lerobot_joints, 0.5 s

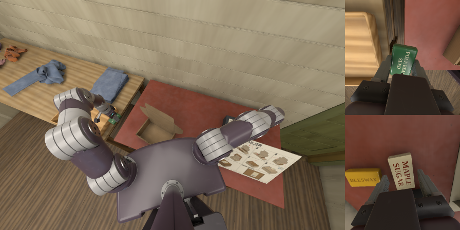R joints 79 81 19 38 0 43 50, 161 -694 43, -1 1 -100, -79 62 1, 74. L joints 17 38 53 57 0 33 -62, 471 314 137, -1 0 -100, -71 -70 0, 54. Torso joints 857. Base. Camera 3 -18 913, 44 -11 -89, -24 -97 0
{"right_j1.pos": 78.7, "right_j2.pos": 80.8, "right_j3.pos": 18.7, "right_j4.pos": 38.4, "right_j5.pos": -0.3, "right_j6.pos": 42.6, "right_j7.pos": 49.7, "right_grip.pos": 79, "left_j1.pos": 17.2, "left_j2.pos": 37.6, "left_j3.pos": 53.0, "left_j4.pos": 56.7, "left_j5.pos": -0.2, "left_j6.pos": 33.0, "left_j7.pos": -62.3, "left_grip.pos": 58, "t1.pos": 856.9, "forward.pos": 0.0, "left.pos": 0.0, "turn_left.pos": 0.0}

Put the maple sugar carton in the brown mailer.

{"right_j1.pos": 78.9, "right_j2.pos": 87.3, "right_j3.pos": 15.7, "right_j4.pos": 33.9, "right_j5.pos": 0.3, "right_j6.pos": 43.5, "right_j7.pos": 49.1, "right_grip.pos": 47, "left_j1.pos": 17.0, "left_j2.pos": 37.6, "left_j3.pos": 52.9, "left_j4.pos": 56.7, "left_j5.pos": -0.3, "left_j6.pos": 33.1, "left_j7.pos": -62.1, "left_grip.pos": 47, "t1.pos": 856.7, "forward.pos": 0.1, "left.pos": 0.0, "turn_left.pos": 0.0}
